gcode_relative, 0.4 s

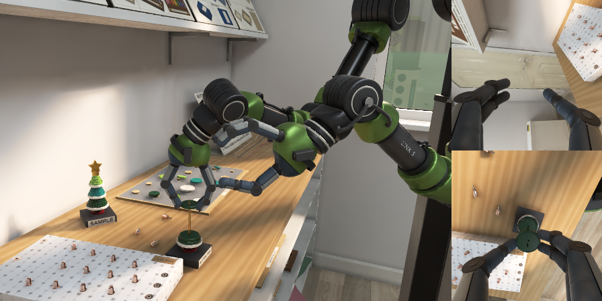R 582 139 936, 1 -1 -100, -100 0 -1, 31, tips 0 -24 145, 12 25 146, -12 24 146. L 506 338 1092, 96 26 -13, -13 -3 -99, 53, tips 0 35 145, 12 -35 146, -12 -35 146. Base. Camera 513 907 1265, -1 -96 -26, -100 0 4

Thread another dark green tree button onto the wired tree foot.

T1 G91 G1 X-0.6 Y-0.8 Z-44.7 A0.0 B0.0 C0.0 S16.2
T2 G91 G1 X0.0 Y0.0 Z0.0 A0.0 B0.0 C0.0 S53.3
